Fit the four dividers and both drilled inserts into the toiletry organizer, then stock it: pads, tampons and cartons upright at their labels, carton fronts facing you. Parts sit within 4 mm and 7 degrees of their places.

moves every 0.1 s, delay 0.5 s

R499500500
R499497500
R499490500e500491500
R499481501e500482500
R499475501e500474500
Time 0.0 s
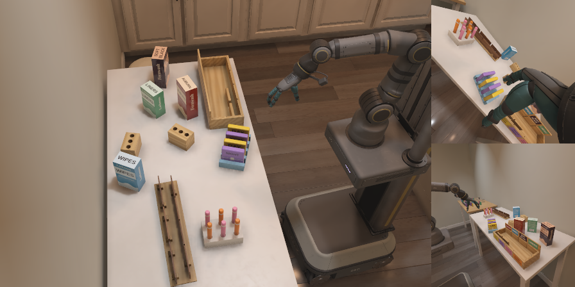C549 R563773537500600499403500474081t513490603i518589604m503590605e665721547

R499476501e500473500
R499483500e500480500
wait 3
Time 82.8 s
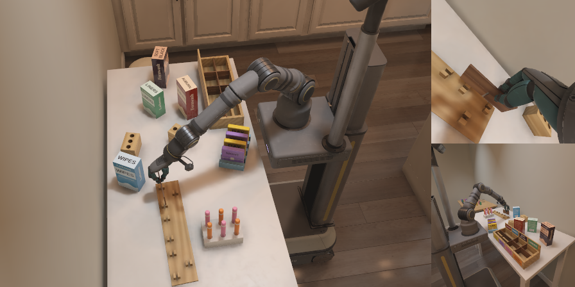C549 R455813484499600500402499478000t513534604i518543606m504545605e541731526

R525479550502481497500
R529488557502478496500
R531494561502476496500
R532498563503475496500
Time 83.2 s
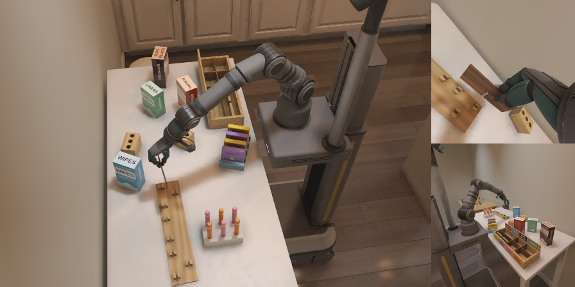C549 R458795489501600500404501471000t513534604i518543606m504545605e546722536

R532499563503475496500
R533500562503475496500
R533500562503475496500
R533501562504475496500
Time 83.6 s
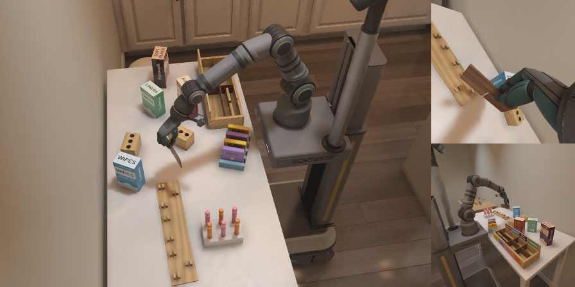C549 R466789506504600503413505450000t513534604i518543606m504545605e553715550

R533501562504475497500
R533501563504475497500
R533500563504475497500
R533501563504476497500
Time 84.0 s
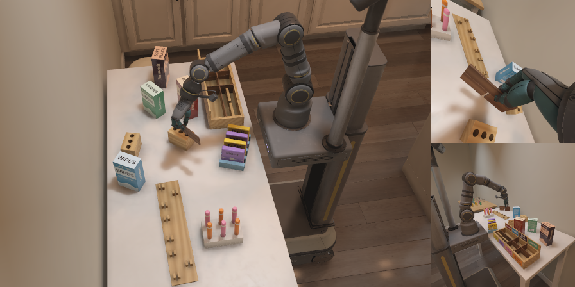C549 R477789526506600508431510428000t513534604i518543606m504545605e562711557

R533500563505476497500
R533501563505476498500
R533503563505475498500
R533505562505476498500
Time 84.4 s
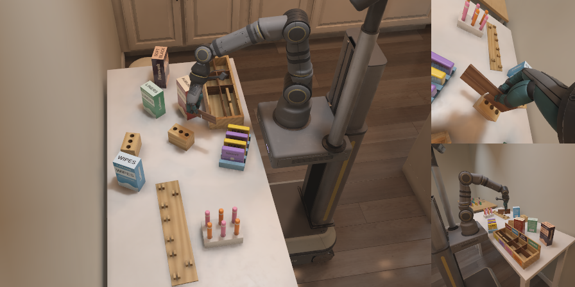C549 R488789547505599514454514412000t513534604i518543606m504545605e567710559

R530511557504478498500
R527517550504480499500
R521528539503484499500
R515537529503488499500
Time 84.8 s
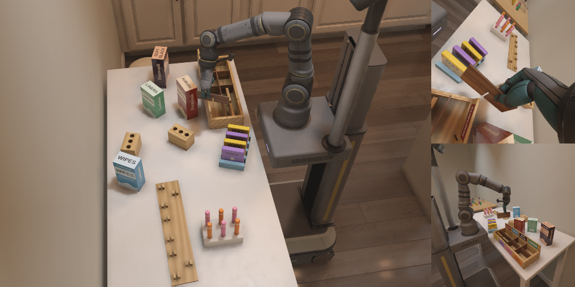C549 R498789567501598519479519404000t513534604i518543606m504545605e569710561

R510543519502493499500
R505543511
R503536505501498500500
R501527502
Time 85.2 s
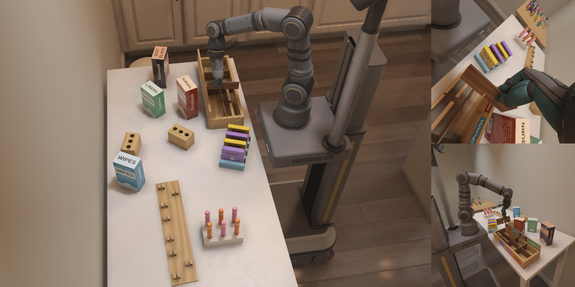C549 R508794584497597523502523403000t513534604i518543606m504545605e567711564

R500516501
hold
hold
hold
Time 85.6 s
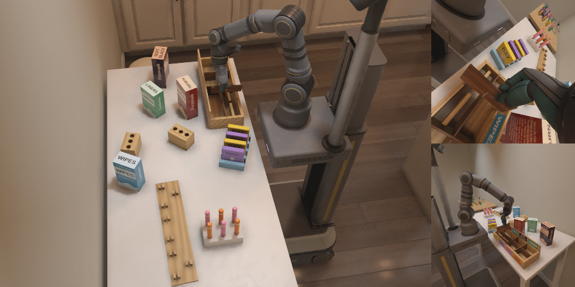C549 R510808589496597524509525403000t513534604i518543606m504545605e561712567

hold
hold
hold
R499500499
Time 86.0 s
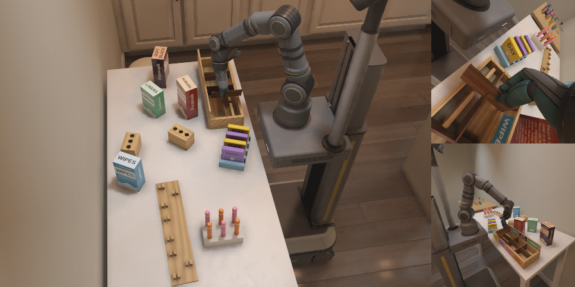C549 R510812589496597525509525404000t513534604i518543606m504545605e559713568

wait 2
R498500499
R496501499
R494501499499500500500
R493501499
R493501498499500499500
R493502498
R494503498
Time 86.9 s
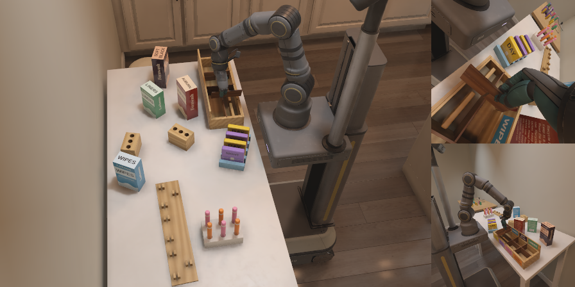C549 R510812589496597525509525404000t513534604i518543606m504545605e559713568

R495504499
R498504498
R499504498
R500504497
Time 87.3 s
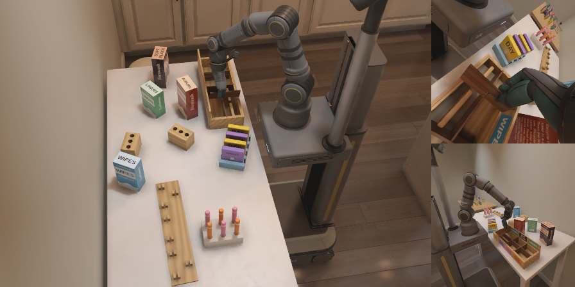C549 R508812588496597524509524403000t513534604i518543606m504545605e557714569

R500504498
R500503498
R500503498
R500502499499500500500
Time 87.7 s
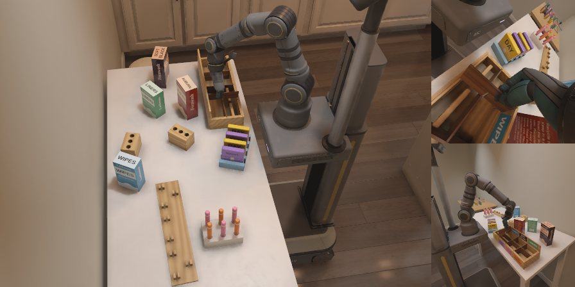C549 R507814588497597524509524403000t513534604i518543606m504545605e556714569

R499502500496500500500
R499502503492500499500
R499501505489500498500
R499501506487500498500
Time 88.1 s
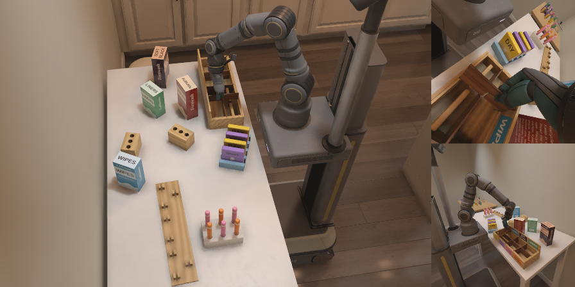C549 R507815587496597524509524403000t513534604i518543606m504545605e555714569

R499501505490500499500
hold
hold
hold
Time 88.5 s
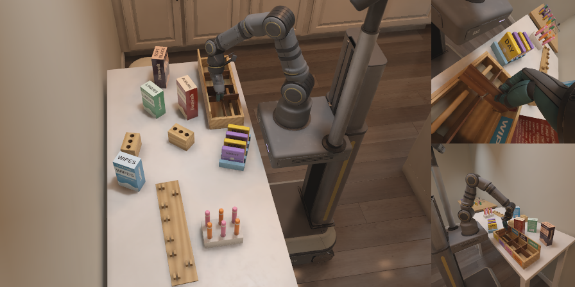C549 R507816587497598519510519402000t513534604i518543606m504545605e553716571

R499500500499500500500
R499500503493500499500
R499501505486500498500
R499502508483500497500
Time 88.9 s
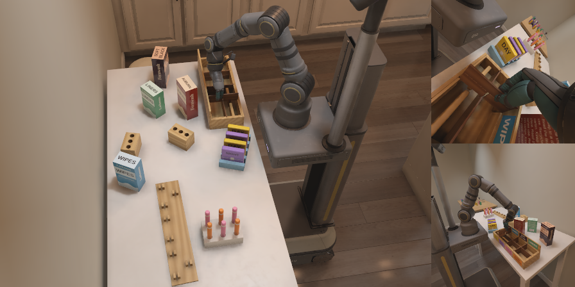C549 R507816588498600509510509401000t513534604i518543606m504545605e551717574

R499504508483500497500
R499504506488500498500
R499505503
R499505501
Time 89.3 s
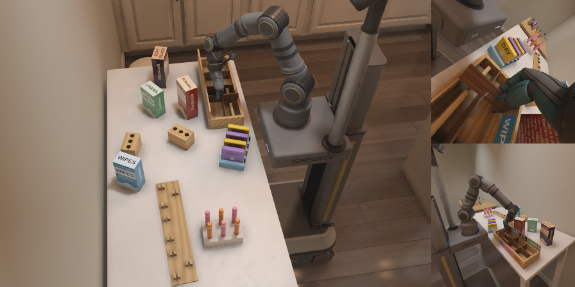C549 R506816588498600505510505401000t513534604i518543606m504545605e549719576

R499506500
R499506500
R499506500
R499506500
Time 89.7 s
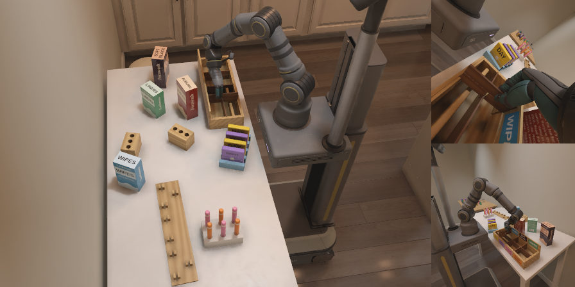C549 R506817590501599488510488401000t513534604i518543606m504545605e544724582

R499506500
R500504500
R500503500
R501501499
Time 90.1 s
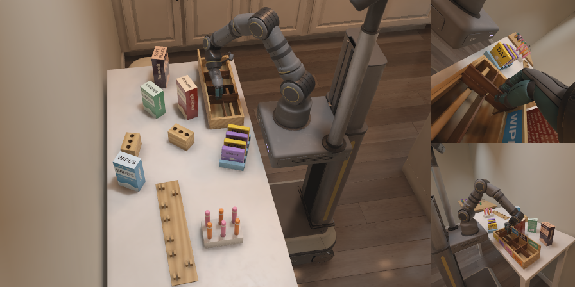C549 R506819590501599487510487401000t513534604i518543606m504545605e543725583

R501501499
R501501499
R500502500
R500504500
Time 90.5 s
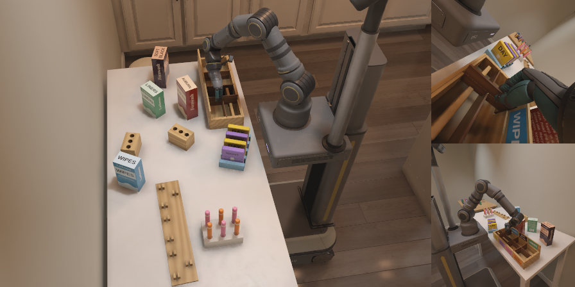C549 R506821590501599487510487401000t513534604i518543606m504545605e543725583

R499505500
R499506500
R499507500
R500507500
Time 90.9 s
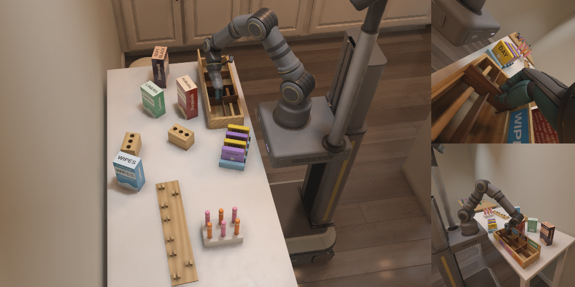C549 R506821590501599487510487401000t513534604i518543606m504545605e543725583

R500507500
R500507500
R500507499
R500506500
